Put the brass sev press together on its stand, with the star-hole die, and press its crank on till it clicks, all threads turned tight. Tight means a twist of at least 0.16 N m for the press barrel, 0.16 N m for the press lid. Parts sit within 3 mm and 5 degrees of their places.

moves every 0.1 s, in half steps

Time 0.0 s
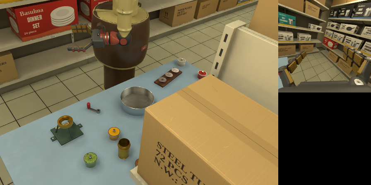C540 R423662536400507498496472596132e491554552

R499496504
B499498500
B498494500
B496487500
B494481501
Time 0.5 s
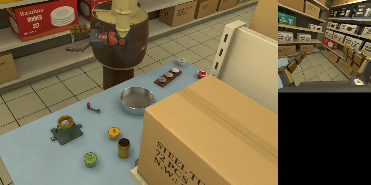C540 R420662534400506498496472596132e488554551

B492474501
R497500501 B490469501
B489464501
B488460501
B486456501
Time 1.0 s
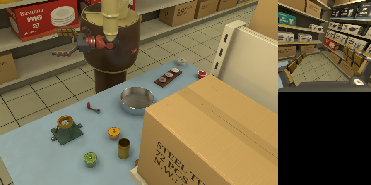C540 R405662522400507497496472596132e475554540

B485453501
B485452501
R499496504 B485451501
B485451502
B485453502
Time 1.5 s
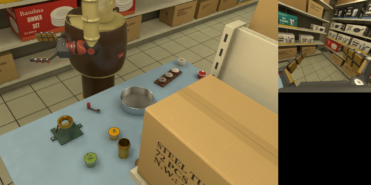C540 R385662506400507497495472596132e455554524

B486455501
B487458501
B488462501
B490467501
B492473501
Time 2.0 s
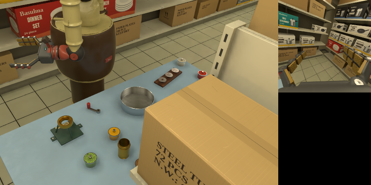C540 R369662493400507497495472596132e438554511

B493479501
B495485500
B497491500
hold
hold
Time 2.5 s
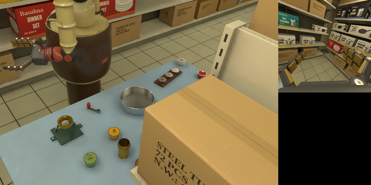C540 R364662489400507497495472596132e432554506

hold
R519502496505500491460
R538508489510502480460
R567514482511502470460
R584516481513502466500
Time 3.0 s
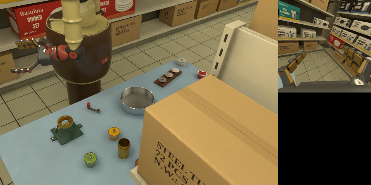C540 R375665486402521498491466594130e437549510

R600520480512500462500
R607522478510500461460
R610524480509498460460
R611524482507496460460
R612524487504492461465
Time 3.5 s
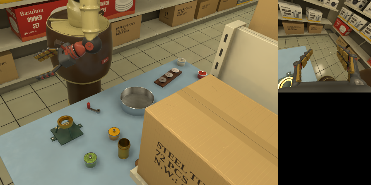C540 R403671481414552499477463590088e449540519

R613524489503490463500
R615524494501486464500
R614524498498484465500
R614526503493480467500
R613526506490478470500
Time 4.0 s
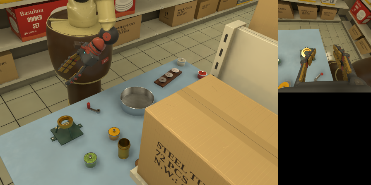C540 R434679479434573486454475585067e458534529

R614526511488476474500
R612526515489474479500
R612524521490474486500
R610524526495474492500
R609526533496474494500
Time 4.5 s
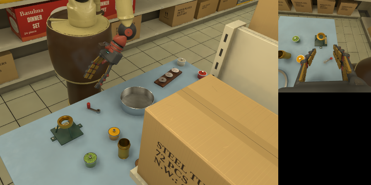C540 R463686484449579467433488574067e471534538

R606528536497474497500
R604528541499476497500
R603526545499476497500
R601526551500474496500
R597526556500474496500
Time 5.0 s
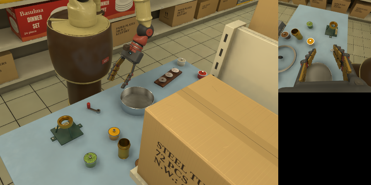C540 R491693495459579455418490557067e488540547

R593526559498474495500
R592526562499474497500
R590526568499474497500
R586526571500476496500
R583526574500476496500
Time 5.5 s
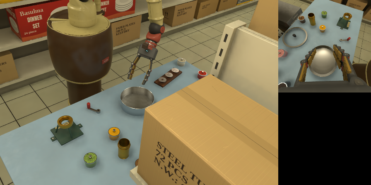C540 R515700513471579445408493538067e502546561

R578526576501474496500
R577524580503474497500
R573524583507476494500
R572524587518482487500
R567524589530486483500
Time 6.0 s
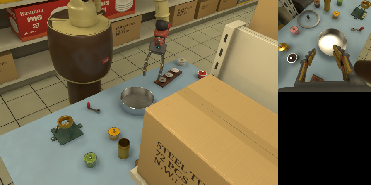C540 R535708535487584447402496518067e510551576

R564524590536488484500
R563526592537490486500
R560530595538490489500
R556534594540490491500
R545534579538492495500
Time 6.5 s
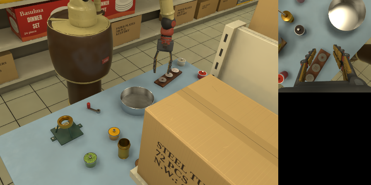C540 R550715557498596473400501510067e513551581

R532532561537492497500
R519528541533490497500
R510526523530490499500
R502518511522492498500
R499506504
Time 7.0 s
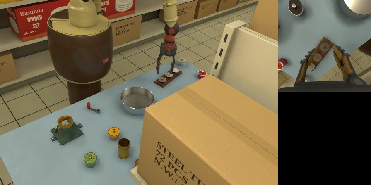C540 R556723568500600499400500502067e519556575

hold
hold
hold
hold
hold
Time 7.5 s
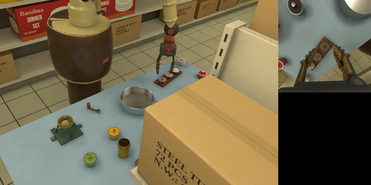C540 R556723568500600500400500501067e519556574

R494496498
R494494498
hold
R496496499
hold
R496500500
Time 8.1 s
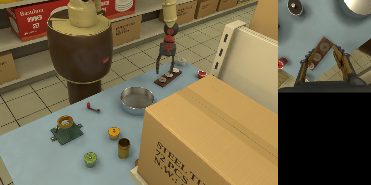C540 R556722567500600500400500502067e518555574

R497512503
R496526505
R497542507
R497552507
R495550507
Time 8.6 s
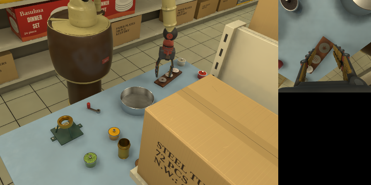C540 R555730569500600500400500501067e523563574

R497538503
R498522499
R496512499
hold
hold
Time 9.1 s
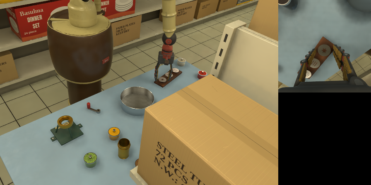C540 R555738569500600500400500502067e526568574

hold
hold
hold
hold
R497496501
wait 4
R497498497500500500460
R497498497500500500460
R496496499500500500460
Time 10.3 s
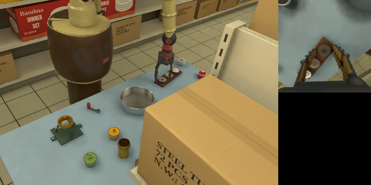C540 R555738569500600500400500502067e526568574

hold
hold
R498498499500500500460
R498498499500500500460
R498496499500500500460
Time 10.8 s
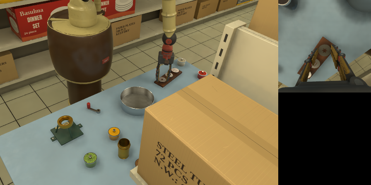C540 R555738569500600500400500502050e526568574

R498496499500500500490
R498496499500500500490
R498494499500500500490
R496476499
R494454498500502500500
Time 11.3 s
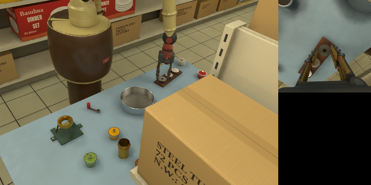C540 R555737569500600500400500502049e525567574

R487432484500504500500
R474424467500506500500
R460430442500506500500
R445446424502506501500
R435462411502506501500
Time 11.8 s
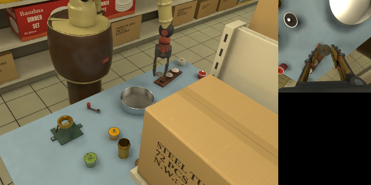C540 R546719556500600501400500507049e514552567

R431474410499506502500
R429480411497506501500
R428484413497506501500
R424486413499506502500
R421486415499506502500
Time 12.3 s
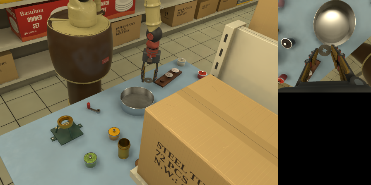C540 R528715533500600501401500512049e501547550

R419486416497506501500
R419486416497506501500
R418486418499506502500
R417486420499506502500
R416486423497506501500
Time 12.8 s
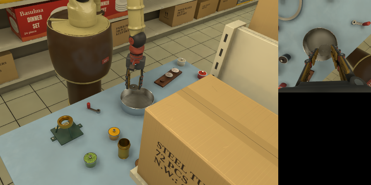C540 R509712513500600501401500517049e485544535

R413486424497506501500
R412486426499506502500
R410486427499506502500
R408486431497506501500
R408486433497506501500
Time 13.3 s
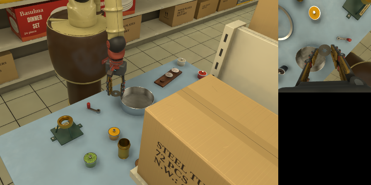C540 R484709492501600500403501523049e467542524

R407486435499508502500
R404486436499508502500
R403488440499506502500
R403486440499506502500
R402486444499506502500
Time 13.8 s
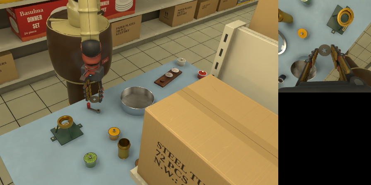C540 R459706475501600501404501529049e449541517

R401486445497506503500
R400490447497506503500
R401492450499506502500
R411498458499506502500
R425506465499506502500
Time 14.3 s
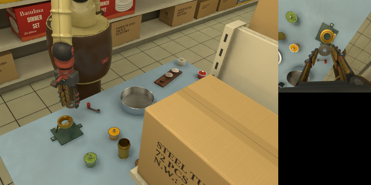C540 R434705463501600501406501534049e432543512

R451512477
R471514487499504502500
R488510498
hold
R499496504
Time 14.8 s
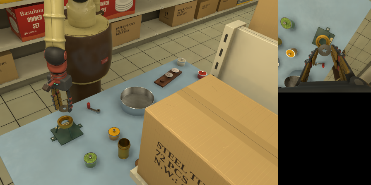C540 R428708460500600500407500536049e428546509

hold
hold
hold
R501498503
R502496505
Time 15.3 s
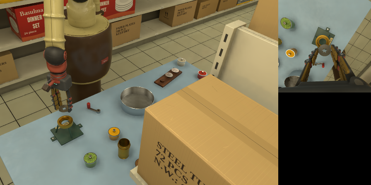C540 R428708460500600500407500536049e428546509

hold
R500496504
hold
hold
R499514491
R499532480
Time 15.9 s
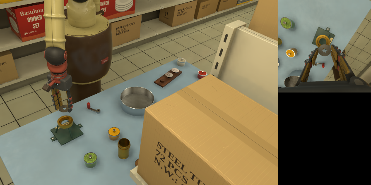C540 R429708460500600500407500536049e428547508

R498548476
R498548476
R500540489
R500528500
R500516506
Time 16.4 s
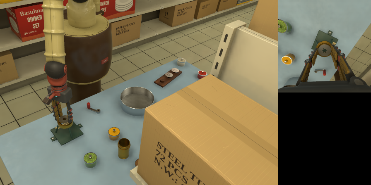C540 R428721454500600501407500536049e428558501

R499506504
hold
hold
R500498500
hold
hold
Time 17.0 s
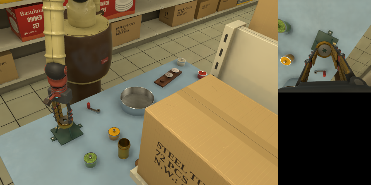C540 R428722454500600501407500536049e428559500

hold
R499498502498500499515
hold
hold
hold
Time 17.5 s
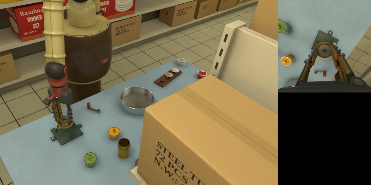C540 R428722454500600500407500536052e428559500

hold
hold
hold
R501496503
hold
hold
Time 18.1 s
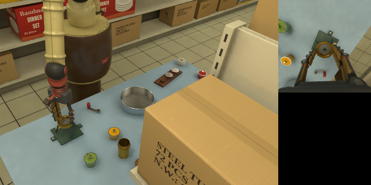C540 R429722454500600500407500536064e428559500

hold
R504478501495496509512
R514462497489490517500
R541456488484488526500
R565464480481488529500
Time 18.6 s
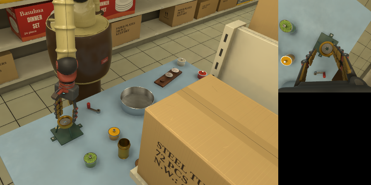C540 R434716452487599491405491530064e435554504

R585474468476488529500
R591482462477490528500
R596488461475490527500
R596490461476488525500
R596494466483482517500
